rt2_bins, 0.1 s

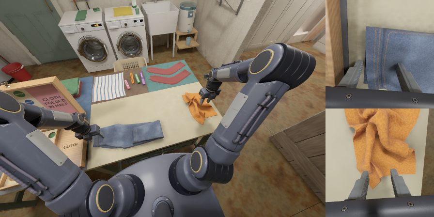R 416 -419 942, 0 0 -100, 0 -100 0, 40. L 408 304 846, 0 -4 -100, 1 -100 4, 62. Base. Head -16 56. Camera 42 -20 1556, 54 -16 -83, -28 -96 0

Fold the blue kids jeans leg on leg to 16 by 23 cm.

0 128 128 128 128 128 128 163 128 128 128 128 128 128 111 128 128 128 128 128
